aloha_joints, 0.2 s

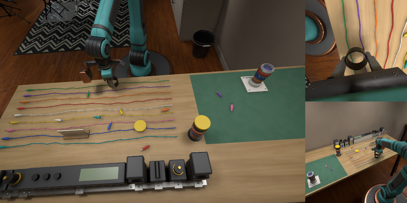R joints 14 -16 131 0 65 65, 448 -100 811, 0 0 -100, 98 18 0, 58. Base. Camera 961 160 1432, -52 -5 -85, -2 100 -5
[0.252, -0.276, 2.280, -0.002, 1.136, 1.137, 0.53, 0.000, 0.000, 0.000]

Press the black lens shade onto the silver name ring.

[0.071, -0.309, 2.276, -0.012, 1.175, 1.327, 0.45, 0.000, 0.000, 0.000]
